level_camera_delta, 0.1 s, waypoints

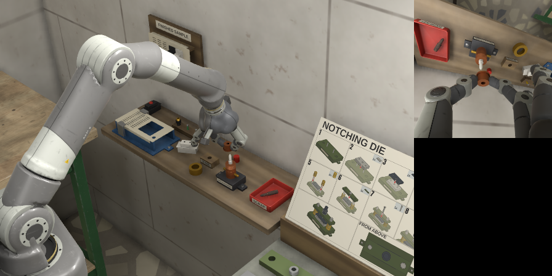R -17 1199 1665, 16 93 32, -86 -3 51, 17, tips 0 -21 175, 30 99 175, 0 20 177, -30 98 175. Base. Camera 1350, -4 58 82, 100 6 0

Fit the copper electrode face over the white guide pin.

R504509497500500500485t500510497i500500500m500485494r500500500 B501500500
